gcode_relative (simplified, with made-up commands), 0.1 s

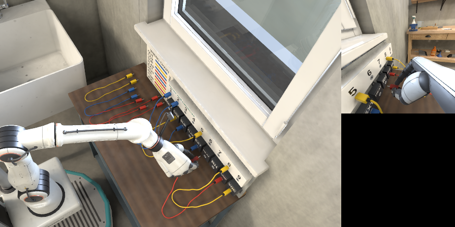R 648 -300 141, 62 -3 -79, -5 -100 0, 1, tips 23 50 175, 23 80 177, 10 64 89, -14 61 79, -31 60 72. Base. Camera 226 -631 1248, 35 43 -83, 83 -56 7

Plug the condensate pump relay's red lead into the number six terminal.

G91 G1 X6.3 Y2.5 Z13.3 A0.0 B0.0 C-0.3 S0.0
